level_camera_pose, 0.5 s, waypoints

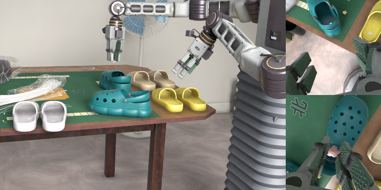R -116 418 2085, -2 99 -13, 87 8 48, 22. L 175 368 1657, -48 85 23, 42 -1 91, 85. Camera 585, 2 28 96, 100 -6 0
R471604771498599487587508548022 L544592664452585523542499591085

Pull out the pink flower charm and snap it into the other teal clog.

R471611781508598481590501543000 L551590660455586522542499591112
